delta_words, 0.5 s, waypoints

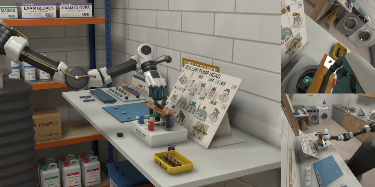R 76 407 1480, 0 100 0, 41 0 -91, 29, tips 15 16 124, 15 76 125, 6 45 62, -10 42 56, -22 42 51. Base. Camera 554, 0 24 97, 100 0 0

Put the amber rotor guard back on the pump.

R down 2 away 1 ccw 1 close 15t501518497i502482497m500500500r500500501l501499501 B500500500
